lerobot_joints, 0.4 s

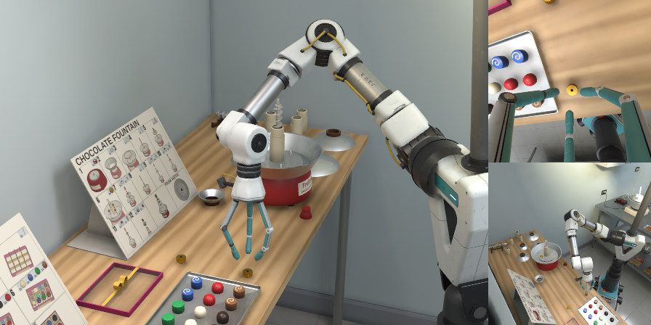R joints -28 134 18 111 -53 50 15, 490 -226 66, 5 16 -99, -97 -23 -8, 43, tips 0 -28 200, 24 14 200, -25 14 199. Torso joints 271. Base. Camera 830 1404 1078, -18 -89 -42, -98 20 0
{"j1.pos": -28.5, "j2.pos": 134.1, "j3.pos": 17.9, "j4.pos": 111.4, "j5.pos": -53.4, "j6.pos": 50.0, "j7.pos": 14.7, "grip.pos": 25, "thumb_x.pos": 0.0, "thumb_y.pos": -27.6, "thumb_z.pos": 199.8, "index_x.pos": 23.8, "index_y.pos": 14.1, "index_z.pos": 199.8, "middle_x.pos": -24.6, "middle_y.pos": 14.0, "middle_z.pos": 199.5, "t1.pos": 271.0, "forward.pos": 0.0, "left.pos": 0.0, "turn_left.pos": 0.0}

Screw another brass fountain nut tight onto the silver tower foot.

{"j1.pos": -34.3, "j2.pos": 135.5, "j3.pos": 17.1, "j4.pos": 111.4, "j5.pos": -55.9, "j6.pos": 43.7, "j7.pos": 15.8, "grip.pos": 25, "thumb_x.pos": 0.0, "thumb_y.pos": -27.7, "thumb_z.pos": 199.8, "index_x.pos": 23.9, "index_y.pos": 14.1, "index_z.pos": 199.8, "middle_x.pos": -24.0, "middle_y.pos": 13.7, "middle_z.pos": 200.2, "t1.pos": 271.0, "forward.pos": 0.0, "left.pos": 0.2, "turn_left.pos": 0.0}
